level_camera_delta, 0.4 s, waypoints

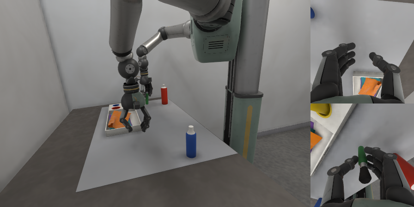R -90 281 1135, 1 100 0, 51 0 86, 18, tips 0 -18 144, 23 13 146, 0 18 147, -23 14 146. L -97 271 564, 1 100 0, -97 1 -23, 35, tips 0 27 145, 23 -25 147, 0 -25 147, -23 -25 147. Base. Camera 394, -2 30 95, 100 8 0

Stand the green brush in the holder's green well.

R500481500500500500485t500501500i500501501m500495499r500501500 L500500500500500500501t500500500m500500500r500500500 B500500500
